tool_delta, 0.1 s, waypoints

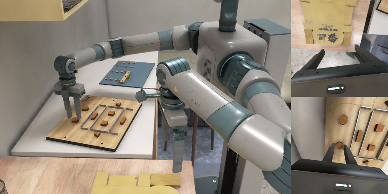R -351 713 1075, 0 100 0, 96 0 -28, 37. L 62 554 632, 0 100 0, -16 0 99, 128. Base. Camera 761, -1 50 87, 100 3 0

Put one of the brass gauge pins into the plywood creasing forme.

R547506470500500499490 L500500500501500500500 B499500500
